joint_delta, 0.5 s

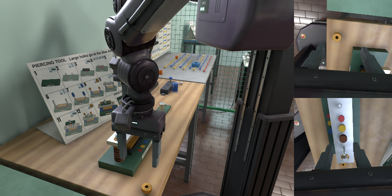R joints 98 15 -112 114 -69 -1 129, 350 -20 160, 0 0 -100, 85 -52 0, 40. L joints 96 43 -124 119 -61 -10 41, 365 176 107, 0 0 -100, 85 -52 0, 72. Torso joints 815. Base. Camera 422 571 427, -17 -90 -39, -98 19 0

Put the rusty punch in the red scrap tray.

R442487459456540445466460 B500500500
